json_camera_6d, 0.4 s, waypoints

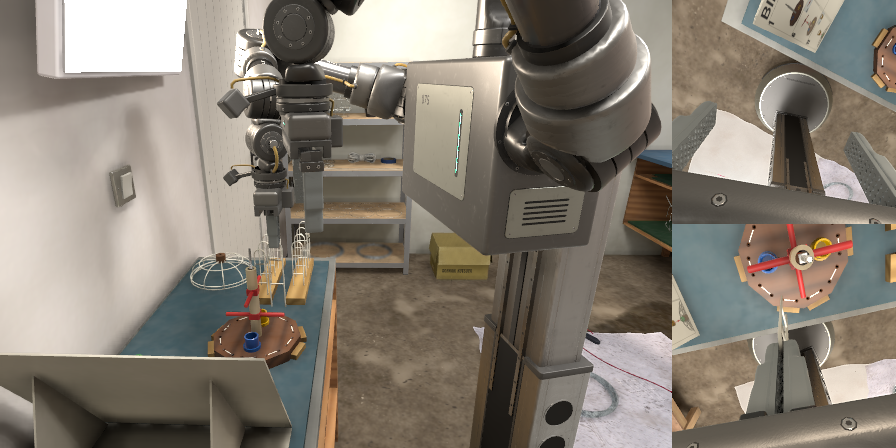R -129 36 887, 2 94 35, 4 -35 94, 3. L -37 -22 549, 1 94 34, -19 -33 92, 110. Base. Camera 1451, -1 -94 -34
{"right": {"position": [-0.129, 0.036, 0.887], "rotation": [-0.999, 0.001, 0.045, 0.041, -0.346, 0.937], "gripper": 0.003}, "left": {"position": [-0.037, -0.022, 0.549], "rotation": [-0.982, 0.077, -0.175, -0.191, -0.332, 0.924], "gripper": 0.110}, "base": [0.000, 0.000, 0.000]}

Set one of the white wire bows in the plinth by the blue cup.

{"right": {"position": [-0.180, 0.076, 0.849], "rotation": [-0.999, -0.001, 0.044, 0.042, -0.341, 0.939], "gripper": 0.000}, "left": {"position": [-0.037, -0.023, 0.549], "rotation": [-0.982, 0.076, -0.175, -0.191, -0.333, 0.923], "gripper": 0.110}, "base": [0.000, 0.000, 0.000]}
